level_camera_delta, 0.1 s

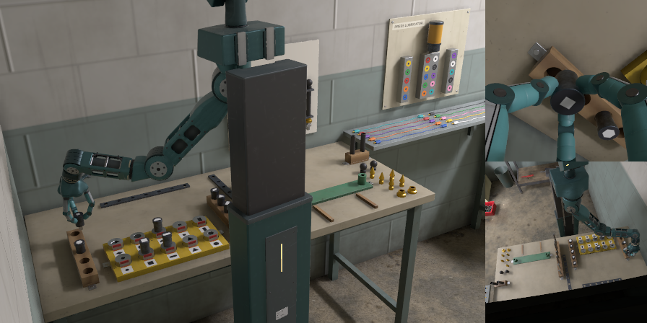R -594 888 1526, 0 100 1, 64 1 -77, 23, tips 0 -18 152, 18 10 152, -18 11 152. Base. Camera 990, -1 42 91, 100 3 0

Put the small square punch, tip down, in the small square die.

R551496514501504499485t500525486i472483480m529482480 B500500500
